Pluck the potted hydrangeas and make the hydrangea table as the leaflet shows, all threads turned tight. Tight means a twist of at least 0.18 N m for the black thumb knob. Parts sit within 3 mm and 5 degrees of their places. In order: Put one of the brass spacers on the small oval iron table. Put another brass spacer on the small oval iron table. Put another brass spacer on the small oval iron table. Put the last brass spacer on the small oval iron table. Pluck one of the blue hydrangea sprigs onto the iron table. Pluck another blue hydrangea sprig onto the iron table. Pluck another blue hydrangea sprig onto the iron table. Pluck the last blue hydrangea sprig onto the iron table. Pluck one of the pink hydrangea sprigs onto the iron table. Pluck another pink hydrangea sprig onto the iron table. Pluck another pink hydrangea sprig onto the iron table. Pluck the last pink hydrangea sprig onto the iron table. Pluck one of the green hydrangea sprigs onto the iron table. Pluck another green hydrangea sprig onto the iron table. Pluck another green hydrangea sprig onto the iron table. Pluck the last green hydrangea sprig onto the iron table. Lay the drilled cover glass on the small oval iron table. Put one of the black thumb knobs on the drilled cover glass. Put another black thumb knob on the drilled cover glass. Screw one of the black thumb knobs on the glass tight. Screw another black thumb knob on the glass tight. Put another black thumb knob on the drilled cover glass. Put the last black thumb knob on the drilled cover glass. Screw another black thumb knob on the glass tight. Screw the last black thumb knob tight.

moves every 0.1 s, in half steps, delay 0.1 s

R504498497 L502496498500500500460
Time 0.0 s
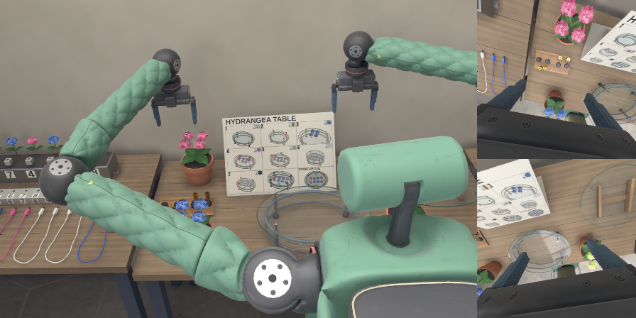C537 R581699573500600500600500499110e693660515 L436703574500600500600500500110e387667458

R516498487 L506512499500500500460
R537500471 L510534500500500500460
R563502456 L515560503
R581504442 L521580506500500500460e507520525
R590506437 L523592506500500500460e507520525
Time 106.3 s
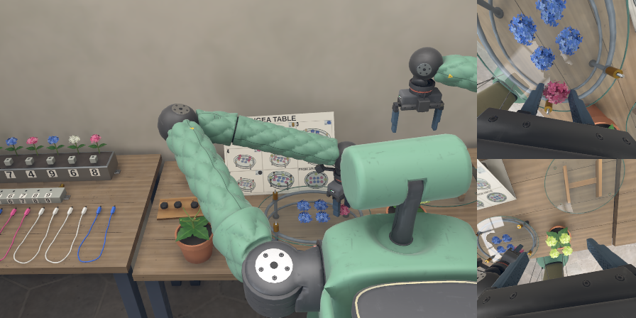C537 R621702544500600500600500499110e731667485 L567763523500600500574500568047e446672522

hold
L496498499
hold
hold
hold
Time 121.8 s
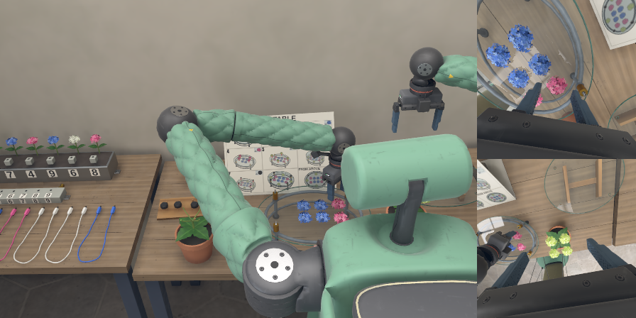C537 R622702544500600500600500499110e731668485 L565759541500600500574500567056e444672521

L416454540e438494461
L408468543500502500500e437504459
L404478544e439508458
L403484547
L403486547
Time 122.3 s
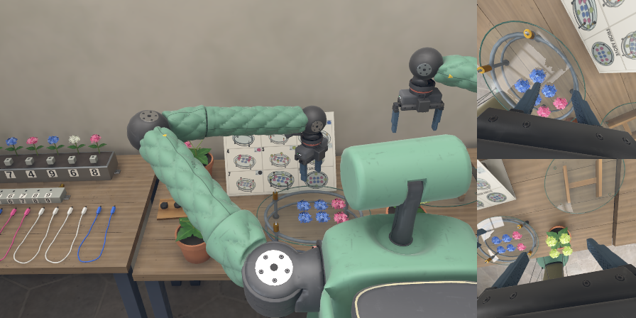C537 R622702544500600500600500499110e731668485 L542747552500600500575500567060e426669508

L403488547
L403488547500502502500e457514465
L405488546e466510470
L405488546e468512471
L403488547500500500500e470510471
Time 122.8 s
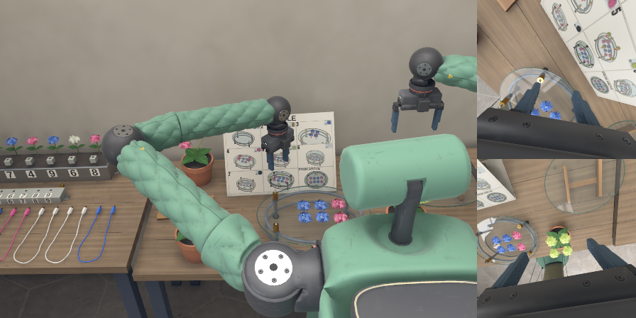C537 R621702544500600500600500499110e731668485 L516744566500600500575500566060e411672496

L406488544
L405488546
L405488546500502502500
L405488546e488510488
L405486546e490506490
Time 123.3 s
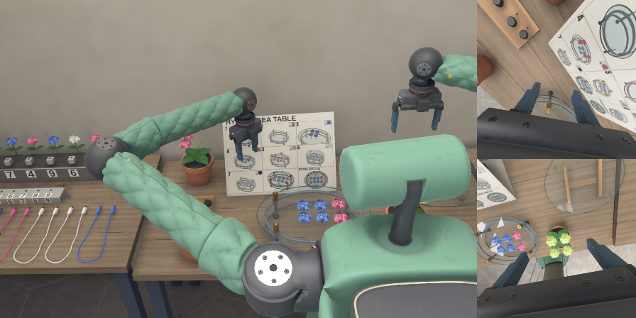C537 R621702544500600500600500499110e731668485 L490741579500600499576500565060e403675487

L405486546502502500500e495504495
L405488546
L409486545
L409486545
L407488546e508504513
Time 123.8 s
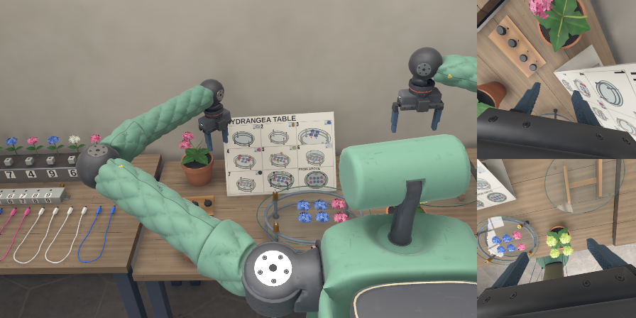C537 R621702544500600500600500499110e731668485 L463739592501600500576500564060e399676483

L407488546500502502500e513500518
L407486546e517502523
L420488539
L436488530
L461490518
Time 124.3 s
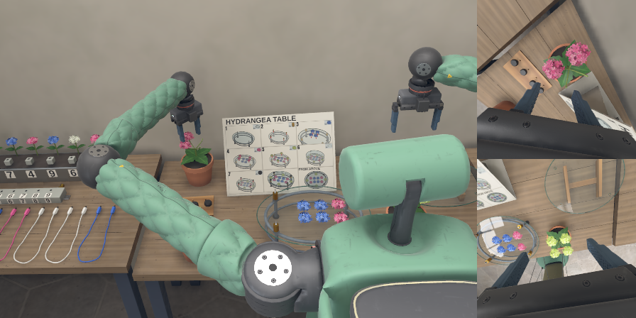C537 R621702544500600500600500499110e731668485 L438736605500600500577500564060e399677483

L487492506
hold
L504496497
hold
hold
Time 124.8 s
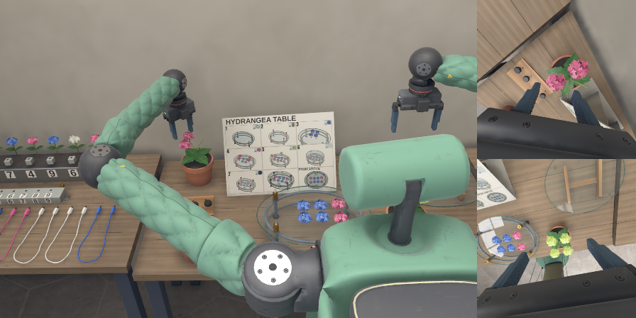C537 R621702544500600500600500499110e731668485 L433736607500600500577500564060e400677484

hold
L504496497
L506494497
hold
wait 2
L502514498
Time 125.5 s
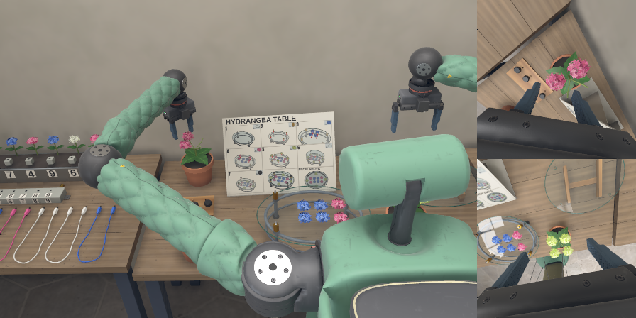C537 R621702544500600500600500499110e731668485 L433736607500600500577500564060e400677484

L502534498
L502542498e509518515
L501540496e512512518
L501530496
L502520498
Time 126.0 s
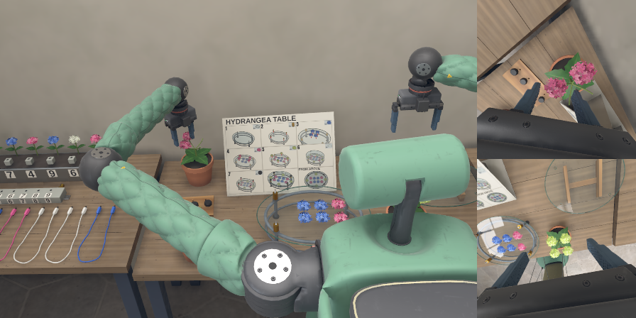C537 R621702544500600500600500499110e731668485 L433745607500600500577500564060e399680484

L502508498
hold
hold
L504494497500500500497
L504494497500500500496
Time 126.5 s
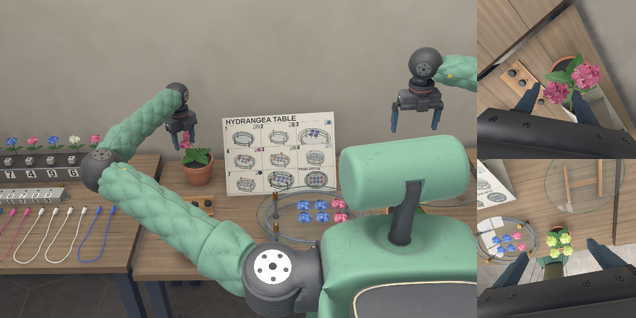C537 R621702544500600500600500499110e731668485 L433748607500600500577500564060e399681485

L502496498
L502496498500500500497
hold
L502496498500500500497
hold
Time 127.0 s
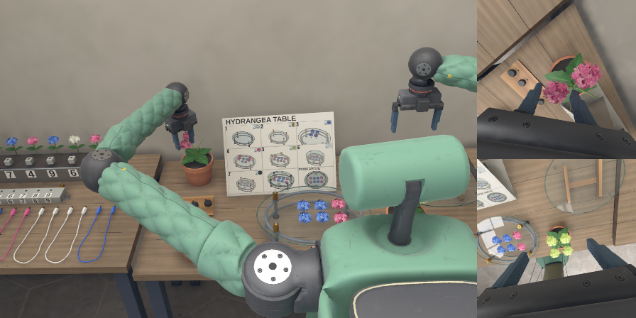C537 R621702544500600500600500499110e731668485 L433748607500600500577500564050e399681485

L502496498500500500497
hold
L502496498500500500497
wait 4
L502488498
L504478497
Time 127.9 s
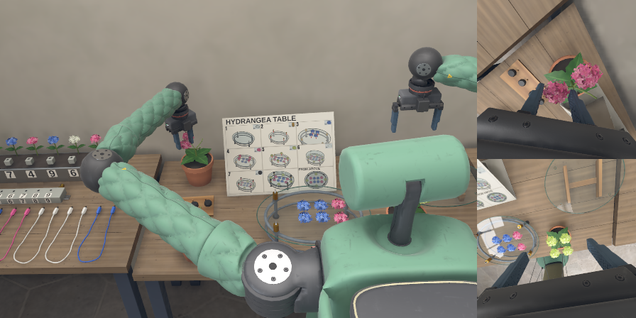C537 R621702544500600500600500499110e731668485 L433748607500600499577500564047e399681485

L510462490
L523458480
L545470457
L568488437500498500500e489496484
L576502427e489498484
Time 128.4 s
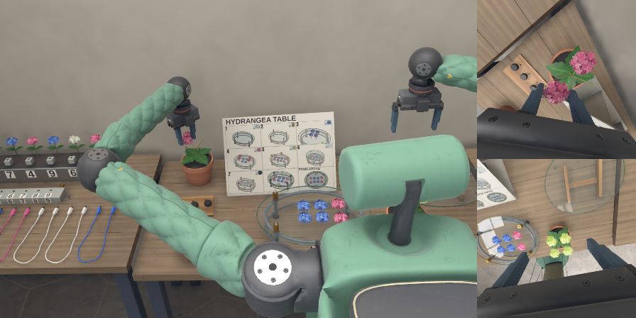C537 R621702544500600500600500499110e731668485 L438741603500600500577500564047e398679482

L578508429e492504489
L580516428500498500500e495506493
L578518429e497502496
L576518429
L578518429
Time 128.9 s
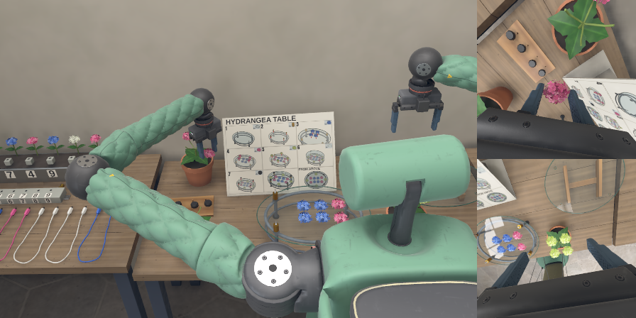C537 R621702544500600500600500499110e731668485 L459744584500600500576500565047e393679475

L580520426
L576520427500498500500
L576518429e509500515
L578518429498498498500e512496518
L578518429e515502524
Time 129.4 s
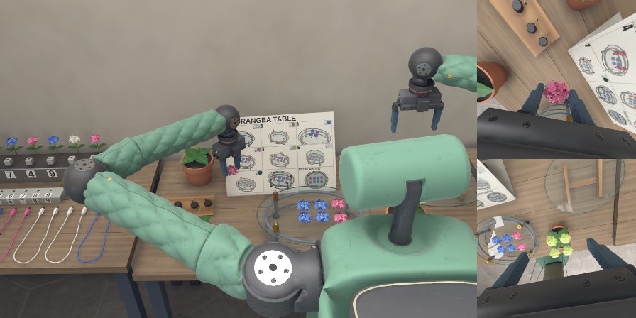C537 R621702544500600500600500499110e731668485 L480751564499600501575500566047e392680474

L578520427e517504527
L575516431500498500500e520502531
L575518431e523502534
L576518429e525502538
L578518429e530500543
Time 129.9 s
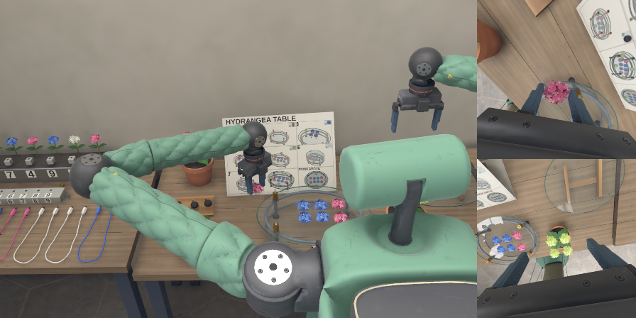C537 R621702544500600500600500499110e731668485 L501756545500600500574500567047e395680479

L578518429e533502547
L573518432500498498500e539500548
L560514442e534502542
L543508457
L522504476500500500500
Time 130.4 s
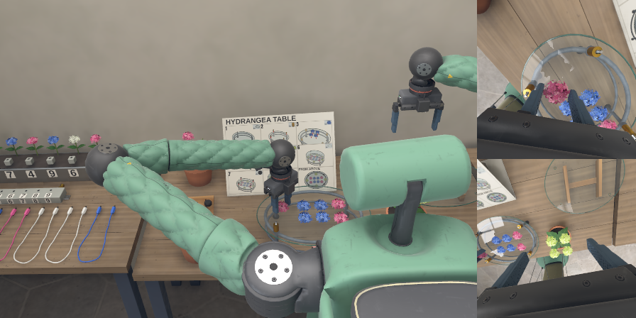C537 R621702544500600500600500499110e731668485 L520762527500600500574500568047e403679489

L505500493
hold
hold
hold
hold
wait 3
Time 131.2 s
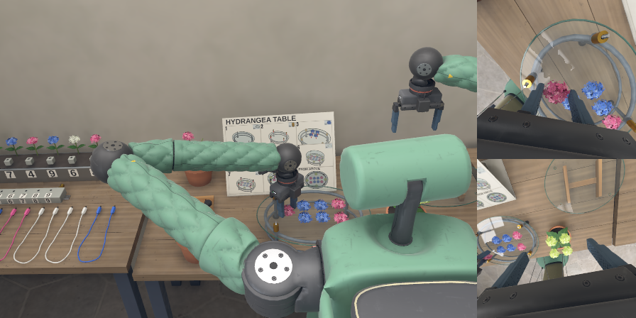C537 R621702544500600500600500499110e731668485 L523763525500600500574500568047e405679491

L498514498
L498528498
L500532498
L500528498
L500522498
L500516498
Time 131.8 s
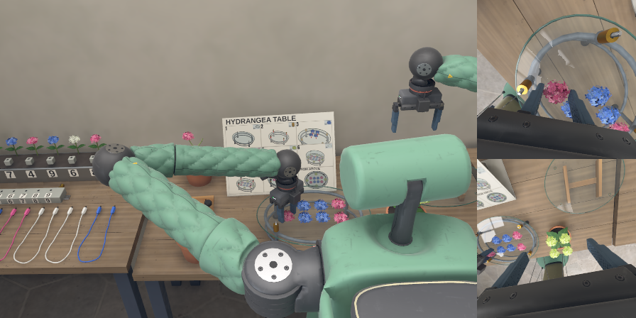C537 R621702544500600500600500499110e731668485 L523769525500600500574500568047e405683492

hold
hold
hold
L500498498500500500509
hold
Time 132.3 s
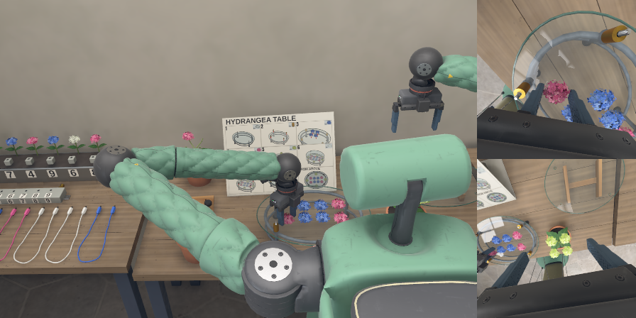C537 R621702544500600500600500499110e731668485 L523772525500600500574500568047e405684493

hold
hold
L500492498
L500470498e502484500
L496444503e497472492
L479428520e490472481
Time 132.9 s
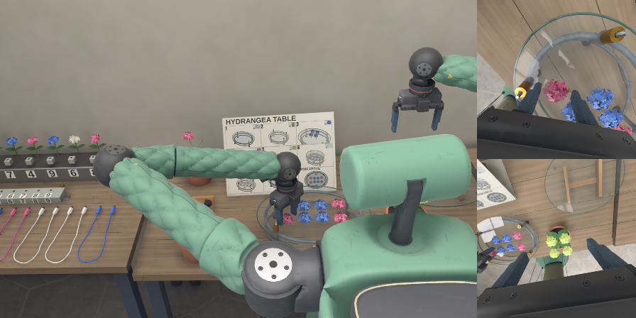C537 R621702544500600500600500499110e731668485 L523769525500600500574500568056e405683492

L461424540500500500504e478476469
L446438559e476488468
L434454571500502500500e478496471
L428468574e483500477
L429474576e487502482
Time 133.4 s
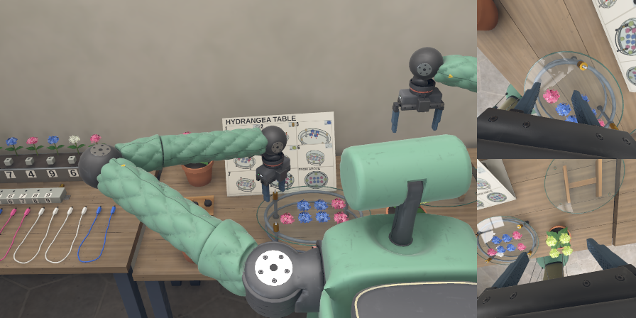C537 R621702544500600500600500499110e731668485 L511752537500600500574500567060e399677483

L429480576e492506489
L429482576e497506496
L427482579500502502500e500504502
L427482579e506504509
L429482578e506504511
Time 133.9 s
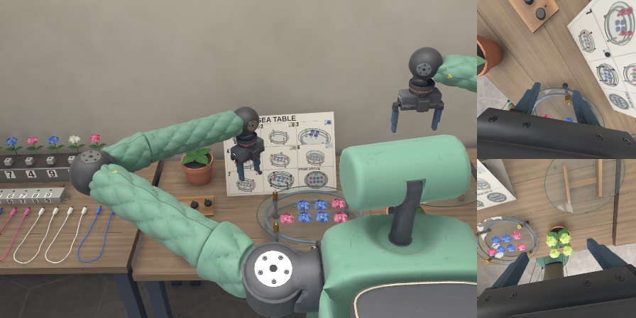C537 R621702544500600500600500499110e731668485 L491747559500600499575500566060e395678478

L429482578502502500500e508500513
L431482576
L429482578
L431482578
L433482576500502502500
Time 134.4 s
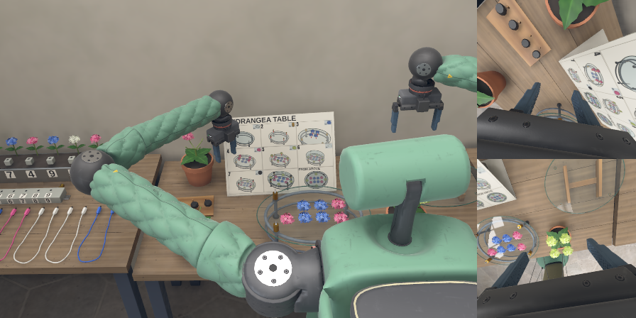C537 R621702544500600500600500499110e731668485 L471743581501600500576500565060e396678479

L431484576e527500538
L431482578e532496541
L431482576e535498544
L433482576502502502500e537502546
L431480578e544502553
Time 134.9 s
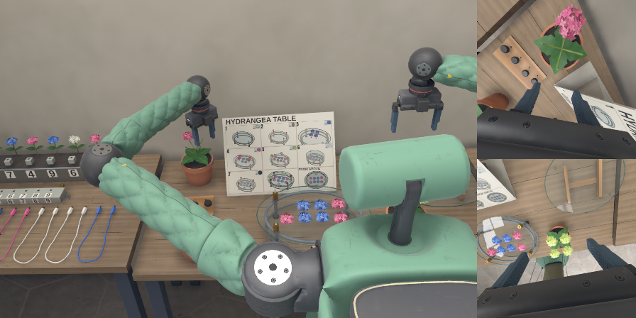C537 R621702544500600500600500499110e731668485 L452739603500600499576500565060e401677486

L434482573e549504558
L448486559
L461488544
L482492522
L495494505
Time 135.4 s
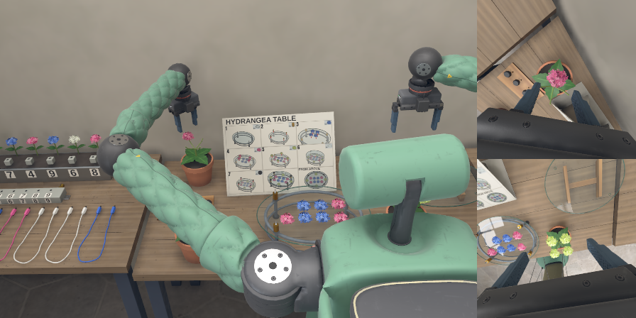C537 R621702544500600500600500500110e731668485 L435736621500600499577500564060e409677496

hold
hold
hold
L504496497500502500500
L504506497
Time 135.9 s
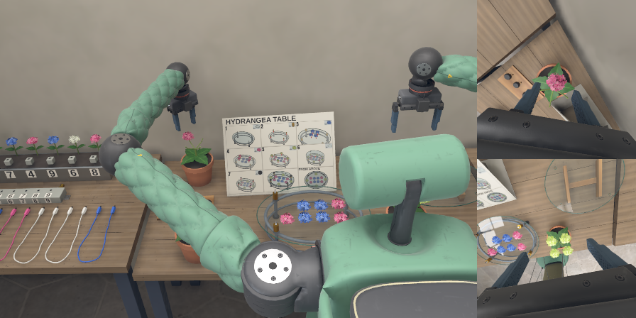C537 R621702544500600500600500499110e731668485 L434736622500600500577500564060e410677496

L504524497
L502536498
L502540498e513522516
L502534498e515514517
L501526496e513518516
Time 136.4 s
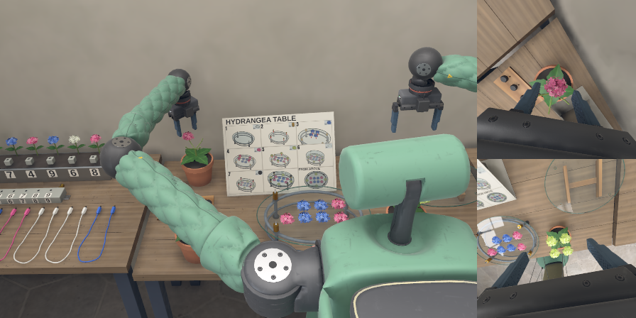C537 R621702544500600500600500499110e731668485 L434744622500600500577500563060e410681497

L501514496e513518516
L502504498e515512517
Le518506519
hold
L504496497500500500497
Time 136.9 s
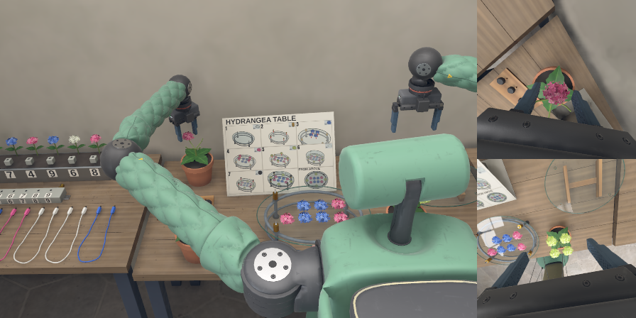C537 R621702544500600500600500499110e731668485 L434748622500600500577500563060e410682497

L504496497500500500496
hold
L502494498500500500497
hold
L502496498500500500497
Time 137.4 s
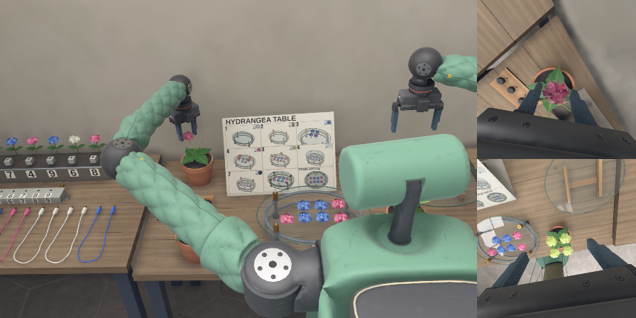C537 R621702544500600500600500499110e731668485 L434748622500600500577500563053e410682497

hold
L502496498500500500497
hold
L502496498502500500497
hold
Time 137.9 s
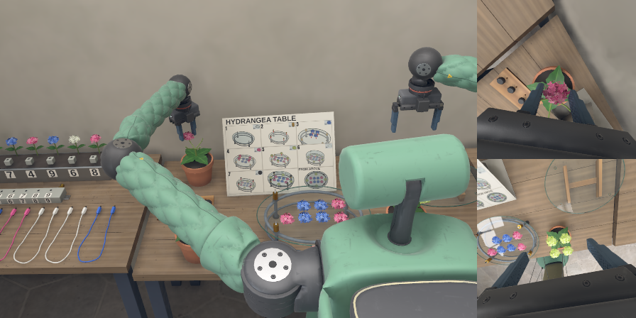C537 R621702544500600500600500499110e731668485 L434748622500600499577500563047e410682497

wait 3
L502496498500500500500
L502494498
L502488498
L503478495
L510460490
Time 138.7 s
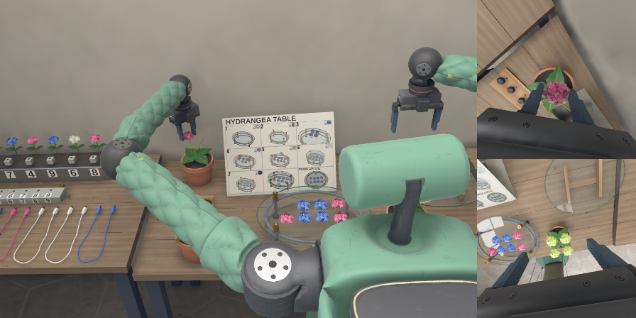C537 R621702544500600500600500499110e731668485 L434747622500600500577500563047e410682497

L522456478
L545468457500498500500
L568484439e490488488
L578498429e487494484
L582504428e490502490
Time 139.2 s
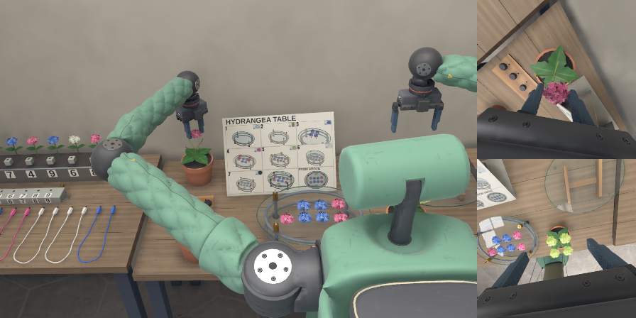C537 R621702544500600500600500499110e731668485 L445741612500600500577500564047e405678492

L582510426500498500500e490506490
L580512426e495504497
L580514426e498504498
L580514428
L582514428
